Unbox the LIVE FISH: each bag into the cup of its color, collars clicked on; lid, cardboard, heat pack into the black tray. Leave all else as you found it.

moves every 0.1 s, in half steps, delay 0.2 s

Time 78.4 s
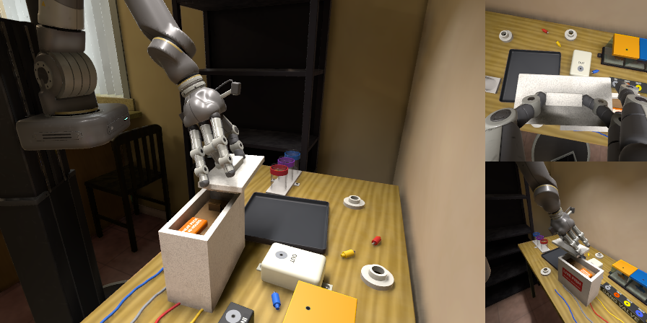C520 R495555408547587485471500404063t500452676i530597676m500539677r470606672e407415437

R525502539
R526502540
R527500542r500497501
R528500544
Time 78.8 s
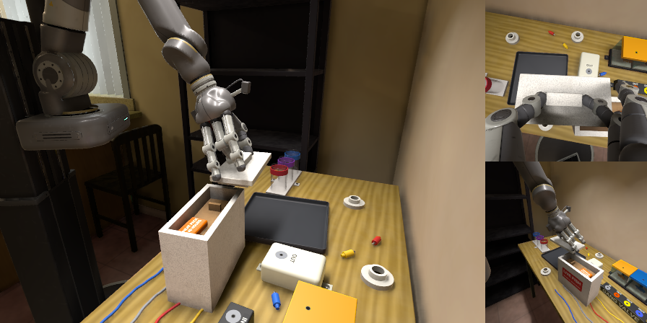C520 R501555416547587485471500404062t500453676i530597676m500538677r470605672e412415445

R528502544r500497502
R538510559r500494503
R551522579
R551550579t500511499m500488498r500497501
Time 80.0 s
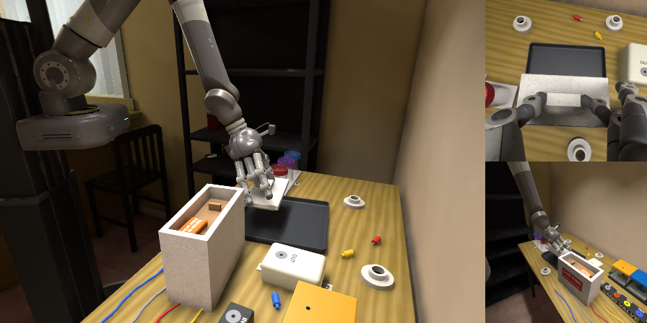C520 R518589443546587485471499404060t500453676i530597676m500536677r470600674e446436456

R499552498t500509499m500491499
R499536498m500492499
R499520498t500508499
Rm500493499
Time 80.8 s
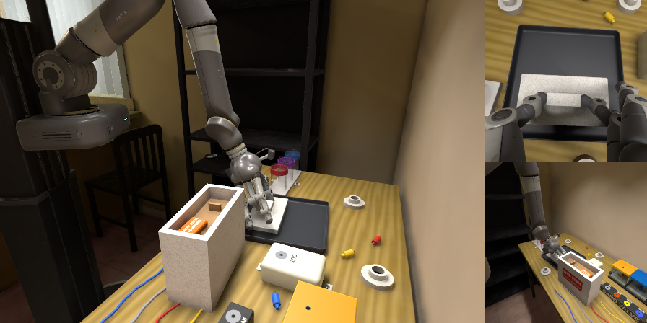C520 R518605442547587486471500404059t500453676i530597676m500536678r470599674e459450446

R500500500t500499500m500501500r500501500
R500498500t500498500m500502500
Rt500497500m500503500r500500501
R499496498t500496500m500504500
R500494500t500491500i500513492m500512500r500510494
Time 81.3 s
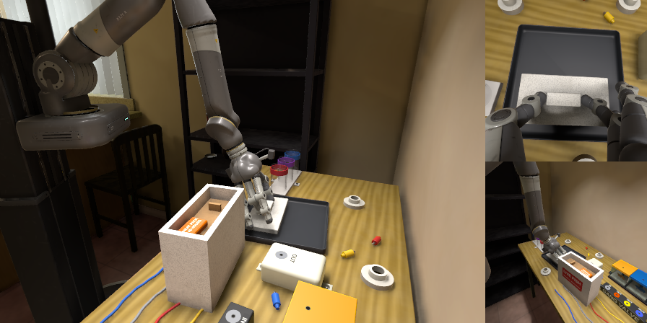C520 R518605442547587485471500404063t500451676i530597676m500538678r470601674e459450447

R500482500i500517490r500514491
R500468500t500497500i500516490r500516489
R498460501t500502500i500516489r500513490
R498460501i500512491r500512491
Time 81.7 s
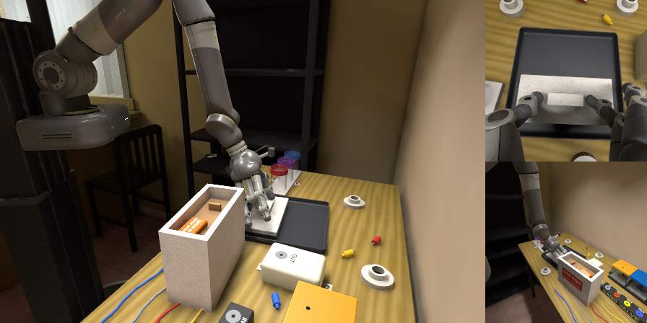C520 R518602442547587485471500404080t500444676i530610669m500548678r470610668e458448447

R500474500i500509492
hold
Ri500503497r500502498
hold
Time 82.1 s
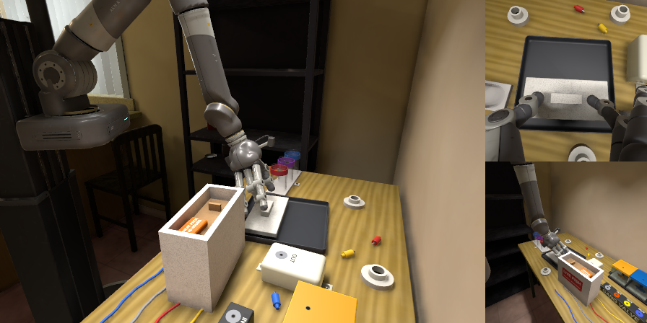C520 R517595442547587486471500404080t500446676i530622659m500550677r470623658e452442449

R500496500t500504500m500496501r500501499
R500474500t500512500m500488501
R500452500t500512500
R499436498500504500500t500512500m500488500
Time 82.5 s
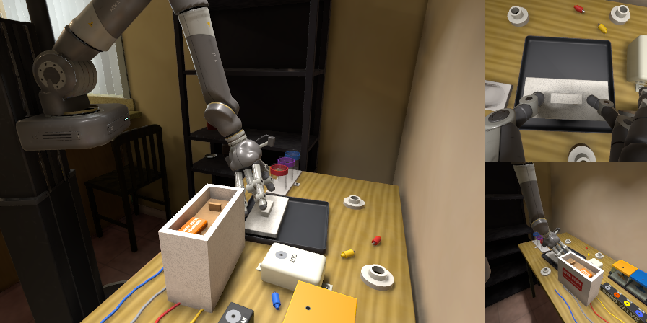C520 R518595442547587486471500404077t500448676i530625656m500548678r470624657e452442449

R497428495501506502500t500512500m500487500
R497432495499508503500t500512500m500487500
R496456493499512503500t500512500m500487500
R497474495501514502500t500512500m500489500
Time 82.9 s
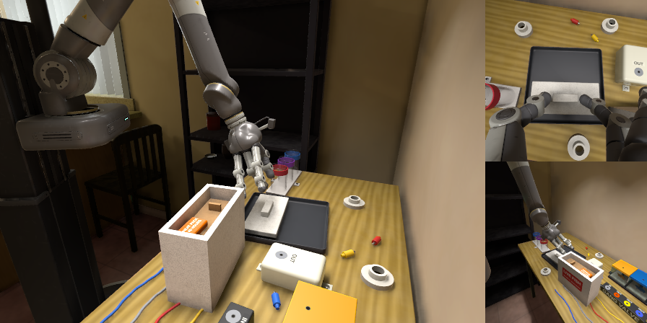C520 R517580442546588485468500405048t500462676i530625656m500533678r470625657e442433455

R495486492502516503500t500511500m500494500
R495484492499516503500t500505500m500495500
R497482495499514503500m500498500
R497480495499514503500t500503499i500498502m500492498r500498502
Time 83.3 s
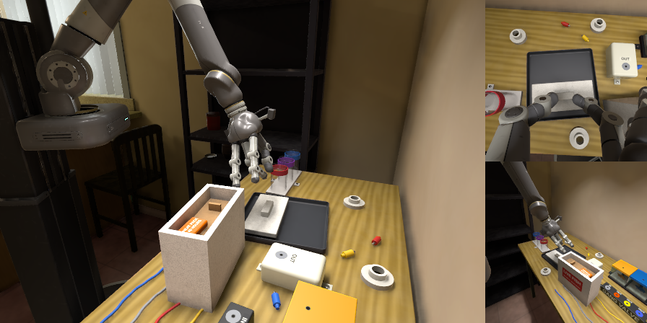C520 R516574440542589481458501409024t500475676i530625656m500522679r470625657e436430469

R496482491499516503500t500501500i500500501m500499500r500501500
R496482491501516502500t500503500
R493482490501520502500
R487480480503536505500m500502500
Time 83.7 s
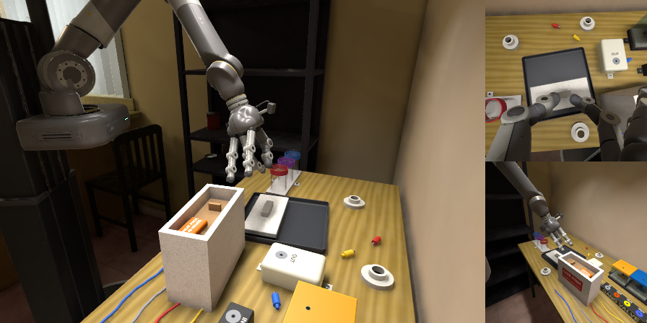C520 R515570439538589477448501415017t500477676i530625657m500517678r470625657e432434486

R484476475504550507500
R481478472504558507500i500501499
R478482466507564507500r500501499
R478488462509568506500
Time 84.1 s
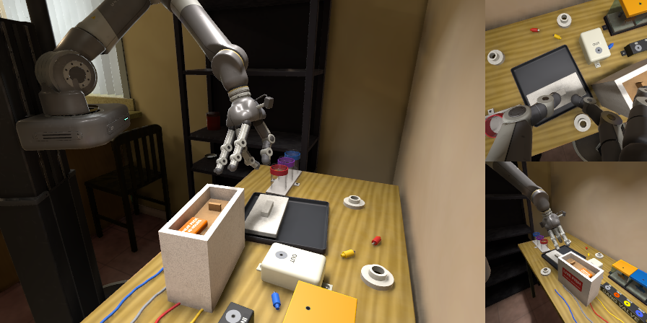C520 R512565434527591470425501434018t500478676i530624658m500519678r470624658e430442501

R478492459510568505500i500502498
R477494460510568505500
R477492460511568502500
R478494462512566500500
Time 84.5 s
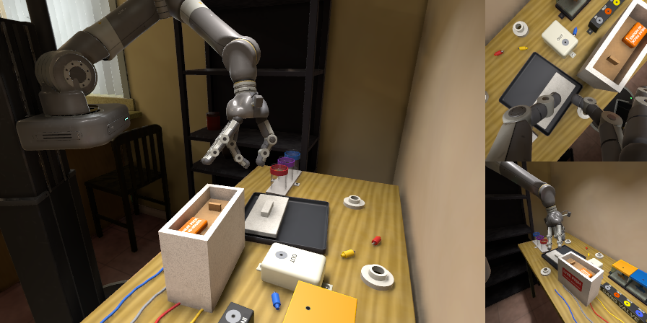C520 R506562427507595468402501480018t500478676i530623658m500520678r470624658e434452508

R478494462512566500500
R477494460511568498500
R474492460509568496500
R475492461511566495500
